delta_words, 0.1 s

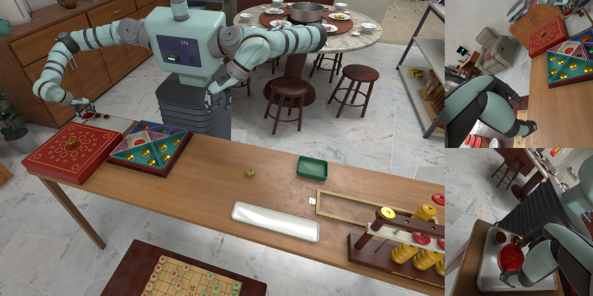R -634 672 918, -1 100 0, 75 1 67, 28, tips 13 12 104, 13 66 105, 5 37 57. L -16 424 609, 0 100 0, 95 0 32, 23, tips 13 -14 104, 12 -65 105, 5 -36 62. Base. Camera 727, -1 70 72, 100 1 0

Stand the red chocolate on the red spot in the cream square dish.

R right 25 up 24 near 14 ccw 3 close 15t500506499i500494499m500500498 L right 0 tipaway 0 close 1t500500500i500500500m500500500 B500500500
